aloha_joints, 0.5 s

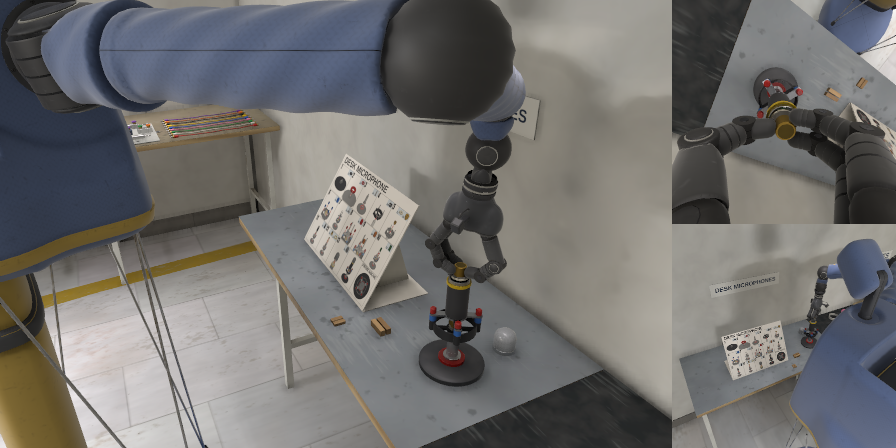R joints 104 69 -119 108 -71 5 22, 639 -504 234, -3 11 -99, -27 96 11, 13, tips 0 -20 158, 15 15 160, -15 15 160. Torso joints 875. Base. Camera -54 -1106 797, 50 74 -45, 82 -57 -3
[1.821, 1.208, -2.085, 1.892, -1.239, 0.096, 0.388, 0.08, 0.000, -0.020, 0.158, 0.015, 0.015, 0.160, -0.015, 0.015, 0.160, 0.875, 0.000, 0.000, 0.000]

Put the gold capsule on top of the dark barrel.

[1.802, 1.205, -2.086, 1.886, -1.223, 0.088, 0.384, 0.00, 0.000, -0.014, 0.156, 0.015, 0.009, 0.156, -0.015, 0.009, 0.156, 0.874, 0.000, 0.000, 0.000]
